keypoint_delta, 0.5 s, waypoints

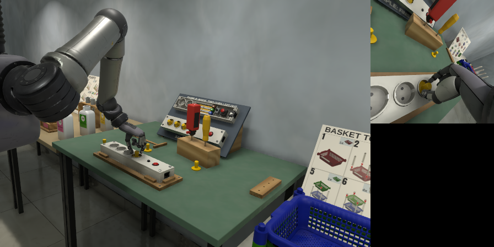R -162 364 940, 4 100 -1, 100 -4 -4, 12, tips 12 23 104, 13 57 105, 5 37 57, -8 35 51. Base. Camera 433, 1 26 97, 100 -5 0

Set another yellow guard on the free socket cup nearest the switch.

R550476503492501504503501498t500495500i499504500m500500503r500499504
